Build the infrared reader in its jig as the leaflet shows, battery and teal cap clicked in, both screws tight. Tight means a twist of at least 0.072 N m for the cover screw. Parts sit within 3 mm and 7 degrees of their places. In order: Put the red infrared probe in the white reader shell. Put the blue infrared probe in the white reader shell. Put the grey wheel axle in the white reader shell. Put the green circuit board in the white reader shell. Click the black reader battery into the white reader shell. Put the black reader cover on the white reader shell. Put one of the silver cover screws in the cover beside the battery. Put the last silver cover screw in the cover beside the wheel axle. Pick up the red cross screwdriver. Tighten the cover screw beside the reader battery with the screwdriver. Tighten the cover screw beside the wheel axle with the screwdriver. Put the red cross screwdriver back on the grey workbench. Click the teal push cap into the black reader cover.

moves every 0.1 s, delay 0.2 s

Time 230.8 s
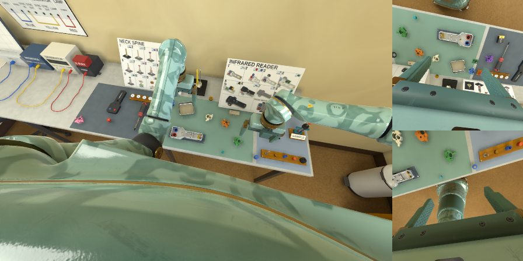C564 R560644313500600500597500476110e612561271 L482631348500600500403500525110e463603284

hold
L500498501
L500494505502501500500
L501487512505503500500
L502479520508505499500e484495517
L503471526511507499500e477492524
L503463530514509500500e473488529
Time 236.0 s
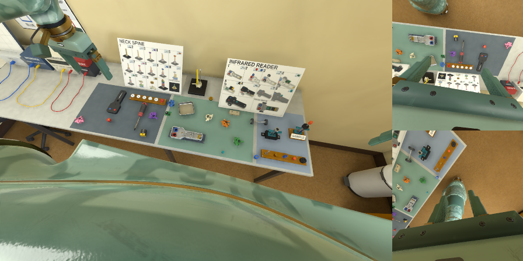C564 R619594281500600501567501426045e635536210 L414594346500600500405500531110e372536287

L501498500
L505490500
L510481501
L515473502
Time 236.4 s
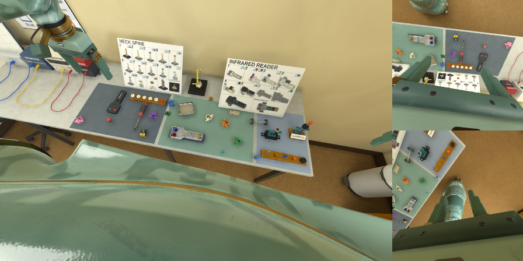C564 R619594281500600500567500425045e636536210 L414593346500600500405500531110e372536287

L518469502
L516471502
L512478502
L506488501
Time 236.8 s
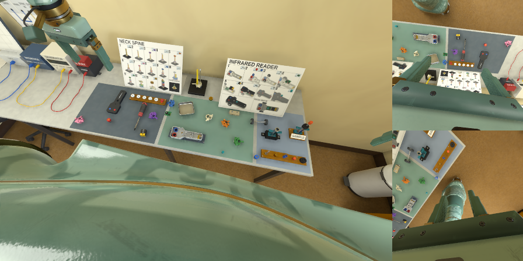C564 R619594281500600500567500425045e636536210 L420583347500600500405500531110e374534291

hold
hold
hold
B500501500
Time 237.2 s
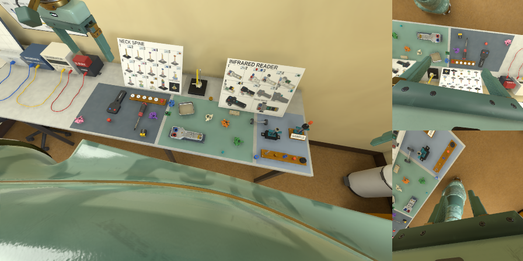C564 R619594281500600500567500425045e636536210 L423577347500600500405500531110e375532293

B503507502
B508519504
B514532507
L494502504500500500500 B519544510
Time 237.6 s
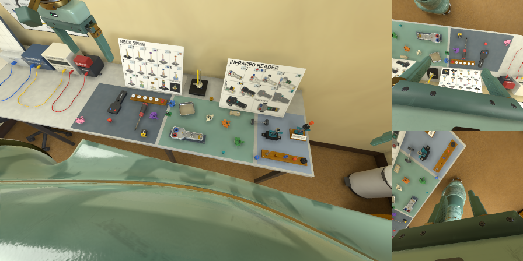C564 R619594281500600500567501425045e635536210 L423577347500600500405500531110e375532294

B522552512
B524556512
L500500499 B524556512
B522552511
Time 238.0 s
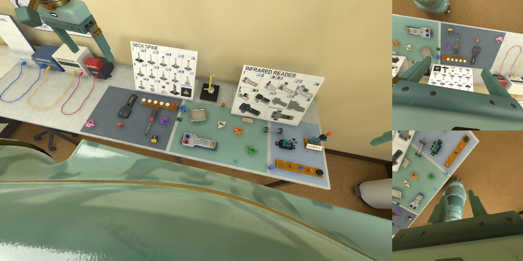C564 R619594281500600500567500425045e638536207 L423577347499600500405499531110e378532291

B519545510
B515534508
B510522505
hold
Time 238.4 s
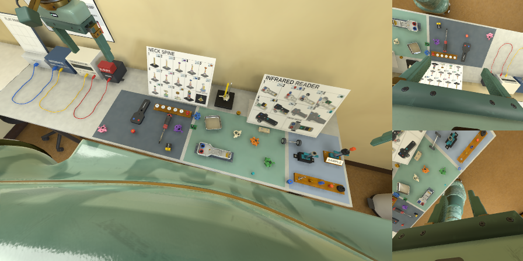C564 R620593281500600500567500425045e638536208 L423578347500600500405500531110e378532292

hold
hold
hold
hold
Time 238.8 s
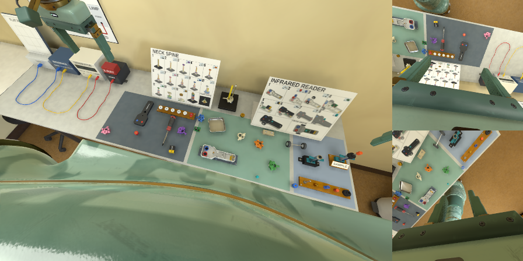C564 R619594281500600500567500425045e635536211 L423577347500600500405500531110e375532293

hold
R500501500 L500501500
R502506498e500506500 L502504498e500507500
R501510498e500512500 L501509498e500513501
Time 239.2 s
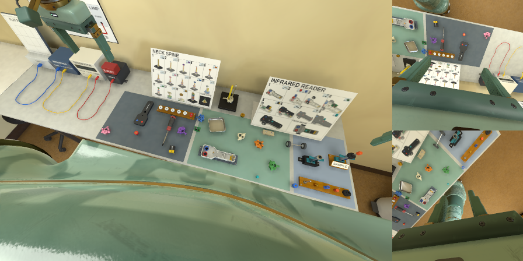C564 R620593281500600500567500425045e636536210 L423578347500600500405500531110e376532293

R500514500e500517500 L499515500e500518501
R499517501e500520500 L499519501e500521501
R499523500e500524500 L499523501e500526501
R500526500e500525500 L500525499e500527501
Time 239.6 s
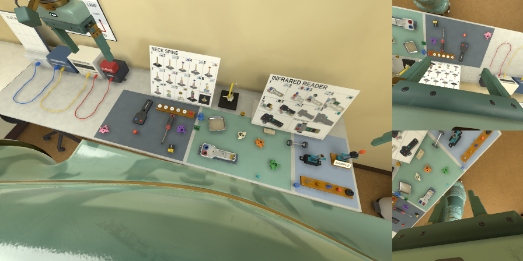C564 R619593281500600500567500425045e635535210 L423577347500600500405500531110e375531293

R501530499e500525501 L501529499e499528500
R501529500e500525501 L500529500e500527500
R500525500e500525500 L499526500e500526501
R499524500e500524500 L499524500e500525501
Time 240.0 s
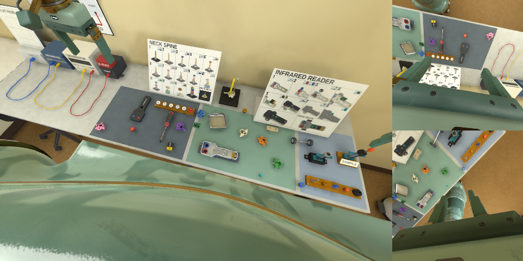C564 R619595280500600500567500425045e635535210 L423579346499600500405499531110e375532293

R500523499e500523500 L500523500e500524501
R500523499e500523500 L501523499e500524501
R500522500e500523501 L501523499e500525501
R500521500e500522501 L500522500e500524502
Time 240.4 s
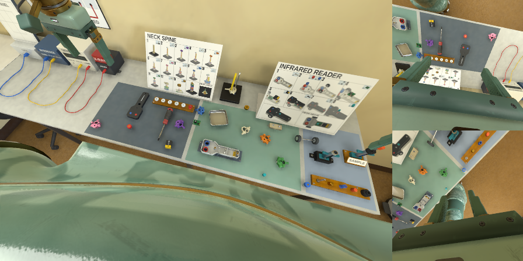C564 R619595279500600500567500425045e635535208 L422579345500600500405500531110e375533292

R500522500e500522501 L499522500e500523502
R500523499e500522501 L500522500e500524501
R500522499e500522501 L500522500e500524502
R500521500e500521501 L500522500e500523502
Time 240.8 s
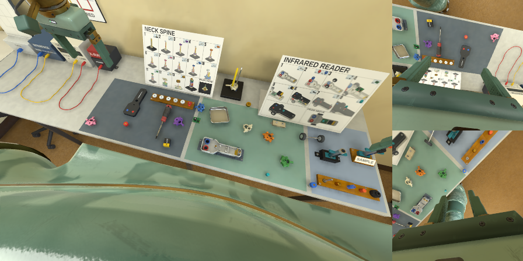C564 R619595278500600500567500425045e635535207 L422579344499600500405499532110e374534291

R500520500e501520501 L500520500e500521501
R500521500e501520501 L500521499e500522501
R500521500e501519501 L500520499e500522501
R500519500e500518501 L500519500e500520501
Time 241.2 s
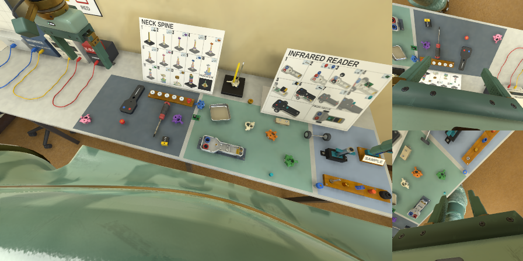C564 R618595276500600500567500425045e635535205 L422579342500600500405500531110e373535289

R500517499e500516501 L500517500e500518502
R500516499e500515501 L500516499e500517502
R499516499e500515501 L500516499e500517501
R500515500e500514501 L500516500e499517502
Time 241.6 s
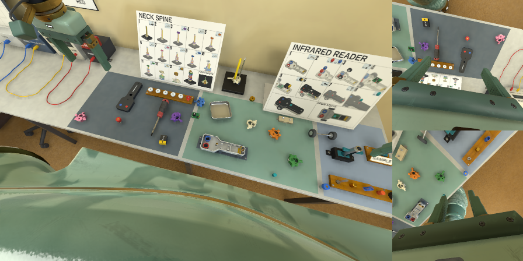C564 R618596274500600500567500425045e634535204 L421580340500600500405500531110e373535288

R500515500e500513501 L499515500e499517502
R500515500e500512501 L499515500e499517502
R500515499e500511501 L500515500e499516502
R500515499e500511501 L500515499e499516501
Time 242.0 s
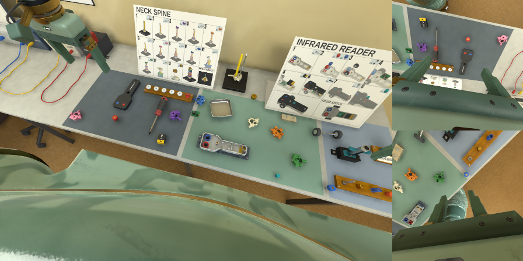C564 R617596273500600500567500425045e634534202 L421580339500600500405500532110e372536286

R500515500e500511501 L500515499e499516501
R500512500e500510501 L500512499e500516502
R500508499e500508500 L500507500e499514503
Re500503500 Le499508502
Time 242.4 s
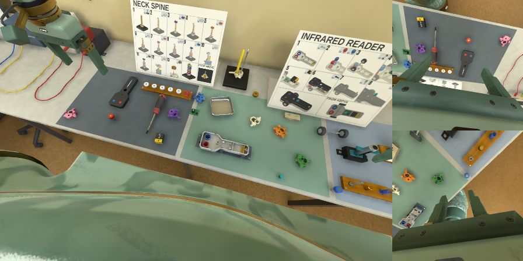C564 R617595270500600500567500425045e633532200 L420579336500600500405500531110e371536285

hold
L500500499
hold
hold
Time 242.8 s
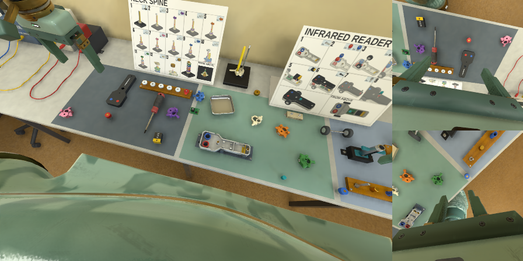C564 R616593269500600500567500425045e633530198 L420576335500600500405500531110e371536284

L494516499500500500460
R499500500 L488532498500500500460
L482547498500500500460
L478555498500500500471
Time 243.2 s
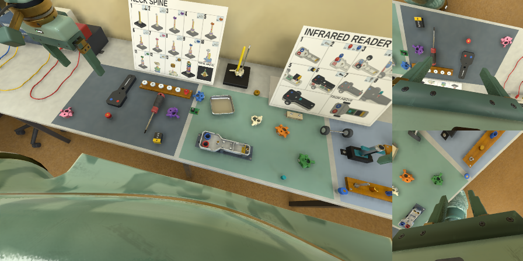C564 R616593269500600500567500425045e633530198 L418581335500600500405500531089e370536283

L477560497
L477562497
L481561498
L486557498
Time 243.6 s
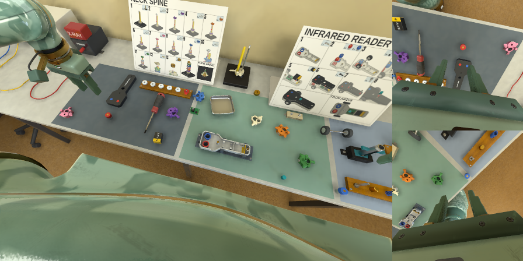C564 R616593269500600500567500425045e633530199 L410604334500600499405500531045e367538277

L493546499
L498533499
L500517500
L500506500
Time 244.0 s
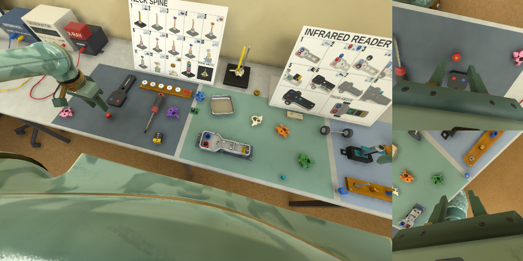C564 R616593269500600500567500425045e633530199 L405626333500600499405500531045e368542277

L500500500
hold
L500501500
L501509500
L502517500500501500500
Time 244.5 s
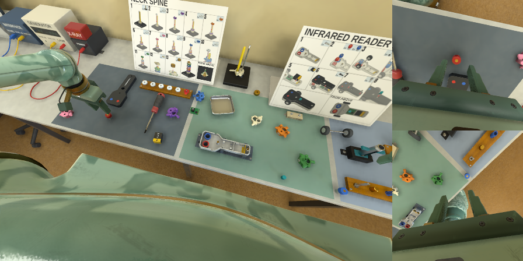C564 R616593269500600500567500425045e633530199 L405629333500600500405500531045e368543278

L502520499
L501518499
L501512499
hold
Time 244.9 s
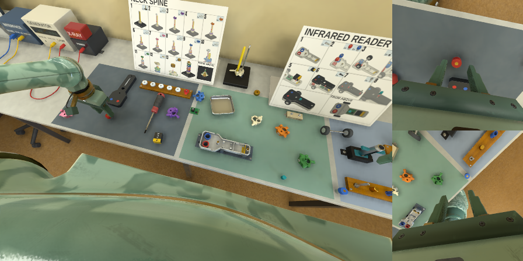C564 R616593269500600500567500425045e633530199 L406636333500600499405500532045e370545280

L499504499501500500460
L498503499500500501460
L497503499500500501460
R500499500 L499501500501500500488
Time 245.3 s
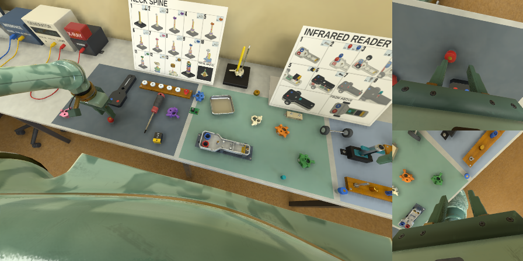C564 R616593269500600500567500425045e633530199 L406637333501600500405501532027e370546281

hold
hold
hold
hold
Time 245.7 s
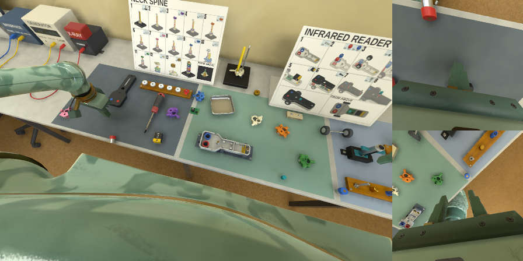C564 R616593269500600500567500425045e633530199 L406638333500600500405500532000e370547281

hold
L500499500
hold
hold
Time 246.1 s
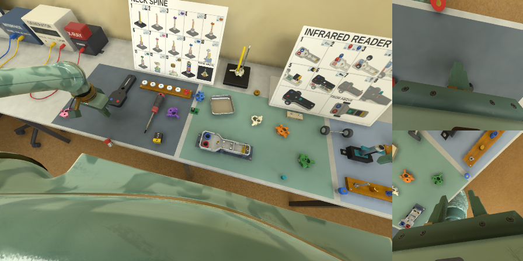C564 R616593269500600500567500425045e633530199 L406638333500600500405500532000e370547281

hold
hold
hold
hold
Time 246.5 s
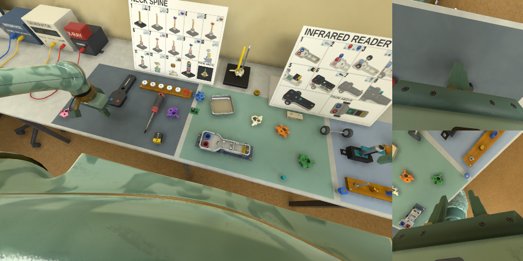C564 R616593269500600500567500425045e633530199 L406638333500600500405500532000e370547281

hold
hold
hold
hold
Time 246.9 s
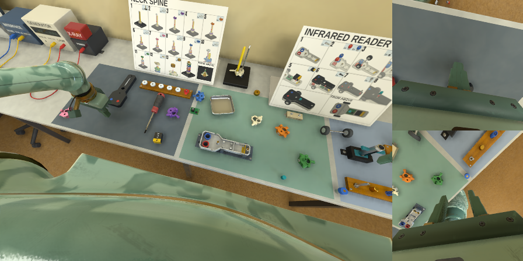C564 R616593269500600500567500425045e633530199 L406638333500600500405500532000e370547281

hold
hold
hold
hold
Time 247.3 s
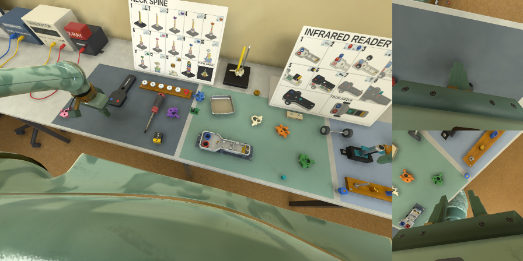C564 R616593269500600500567500425045e633530199 L406638333500600500405500532000e370547281

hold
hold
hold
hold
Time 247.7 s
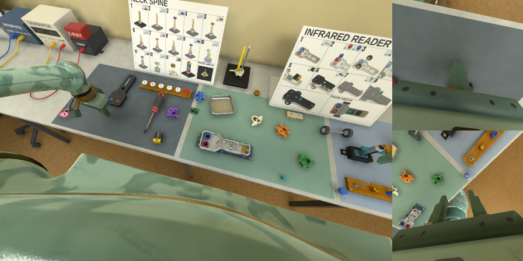C564 R616593269500600500567500425045e633530199 L406638333500600500405500532000e370547281

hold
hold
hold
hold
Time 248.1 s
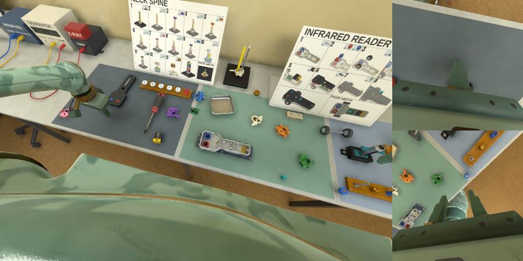C564 R616593269500600500567500425045e633530199 L406638333500600500405500532000e370547281

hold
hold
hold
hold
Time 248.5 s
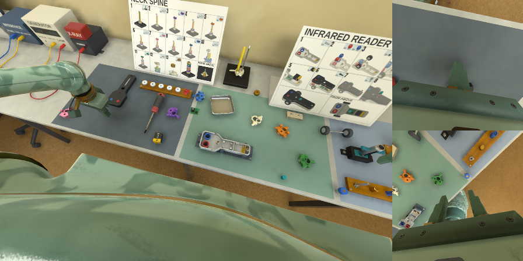C564 R616593269500600500567500425045e633530199 L406638333500600500405500532000e370547281

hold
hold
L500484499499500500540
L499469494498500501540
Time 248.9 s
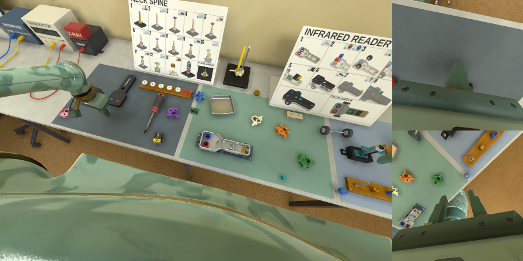C564 R616593269500600500567500425045e633530199 L406638333500600500405500532000e370547281

L492464474493500503540
L485469452487500504540
L480475437483500505540
L479481433482500506520
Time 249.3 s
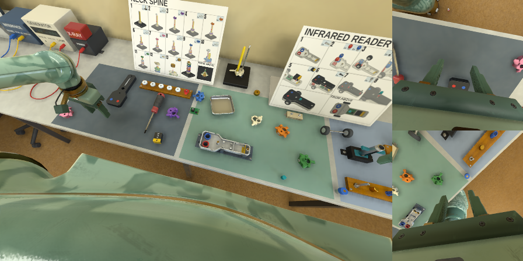C564 R616593269500600500567500425045e633530199 L404626326498600494405500532073e368542277

L482485441484500506500
L487488454487500504500
L492493473491500502500e498496490
hold
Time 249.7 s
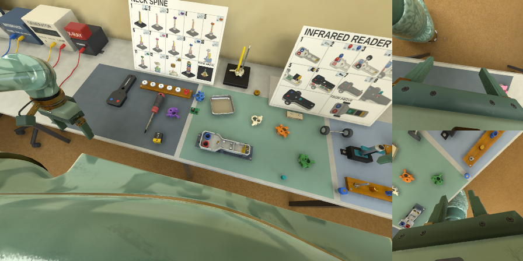C564 R616593269500600500567500425045e633530199 L396618301490596473405499532100e364533265

hold
hold
L500497497489499504500
L500493495478499507500
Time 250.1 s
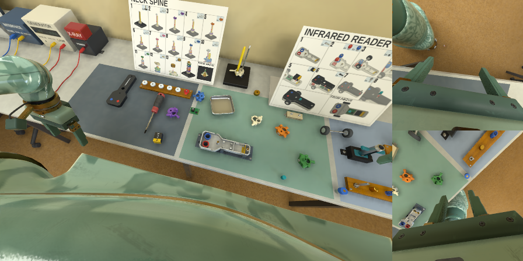C564 R616593269500600500567500425045e633530199 L395618297489594468405500532100e363532263

L501490495469499510500
L502487495466500511500
L502490497474501509500
L501494498484501506500
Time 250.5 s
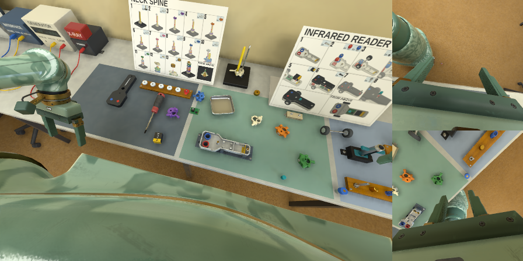C564 R616593269500600500567500425045e633530199 L395614295481577439405500530100e366539273

L500496498490500504500
L501497498491500503500e508500515
L502497499491500502500e510491520
L500496500494500502500
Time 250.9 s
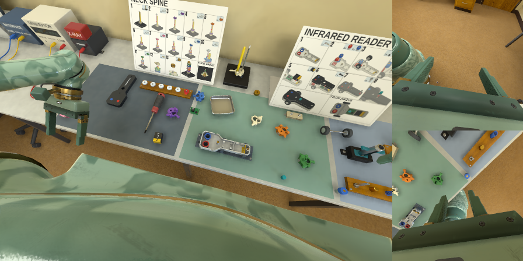C564 R616593269500600500567500425045e633530199 L395612294475559423405500531100e371547283

hold
hold
hold
L506502507502512496460e506496510
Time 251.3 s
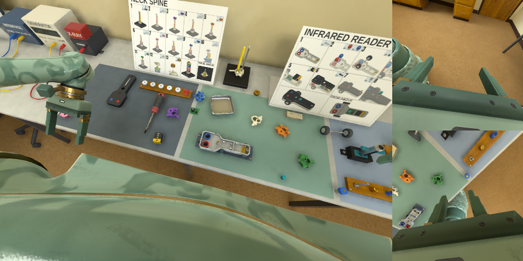C564 R616593269500600500567500425045e633530199 L395611294474553419405500531100e373544288

L513503515504524492460e512494519
L520504524507537489460e516496523
L525506531508546486500e516502521
L530507535509552483500
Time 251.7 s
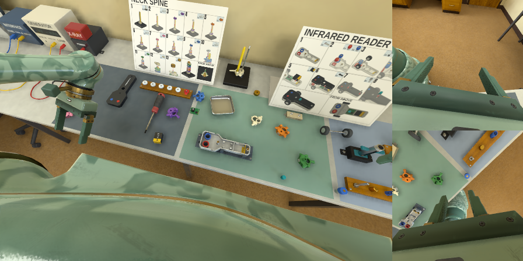C564 R616593269500600500567500425045e633530199 L399612298460558429415505552100e376543292

L533507536508553482500
L535506537506554481465
L538506537503555481500
L540506536499555482500
